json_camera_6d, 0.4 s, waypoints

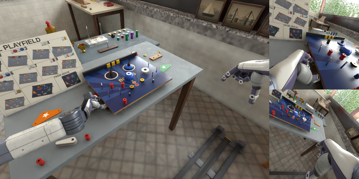R 362 -3 470, 0 72 70, -32 -66 68, 72, tips 15 -12 123, 15 106 123, 6 43 75, -10 40 66, -21 39 59. L -158 65 672, 61 11 79, 62 55 -56, 21, tips 16 -21 124, 15 -70 125, 6 -44 65, -9 -41 58, -21 -40 53. Base. Head -13 44. Camera 1332, 0 -72 -69
{"right": {"position": [0.362, -0.003, 0.470], "rotation": [-0.949, 0.218, -0.230, -0.317, -0.660, 0.681], "gripper": 0.072, "thumb": [0.015, -0.012, 0.123], "index": [0.015, 0.106, 0.123], "middle": [0.006, 0.043, 0.075], "ring": [-0.010, 0.040, 0.066], "little": [-0.021, 0.039, 0.059]}, "left": {"position": [-0.158, 0.065, 0.672], "rotation": [0.496, -0.828, -0.263, 0.623, 0.550, -0.557], "gripper": 0.021, "thumb": [0.016, -0.021, 0.124], "index": [0.015, -0.070, 0.125], "middle": [0.006, -0.044, 0.065], "ring": [-0.009, -0.041, 0.058], "little": [-0.021, -0.040, 0.053]}, "base": [0.000, 0.000, 0.000], "head": [-0.221, 0.769]}

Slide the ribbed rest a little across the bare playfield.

{"right": {"position": [0.361, -0.003, 0.471], "rotation": [-0.949, 0.218, -0.230, -0.317, -0.660, 0.681], "gripper": 0.072, "thumb": [0.015, -0.013, 0.123], "index": [0.015, 0.107, 0.123], "middle": [0.006, 0.043, 0.074], "ring": [-0.010, 0.040, 0.066], "little": [-0.021, 0.039, 0.060]}, "left": {"position": [-0.184, 0.067, 0.673], "rotation": [0.483, -0.840, -0.246, 0.646, 0.532, -0.547], "gripper": 0.006, "thumb": [0.017, -0.043, 0.119], "index": [0.018, -0.047, 0.118], "middle": [0.006, -0.044, 0.063], "ring": [-0.010, -0.042, 0.056], "little": [-0.021, -0.040, 0.052]}, "base": [0.000, 0.000, 0.000], "head": [-0.221, 0.769]}
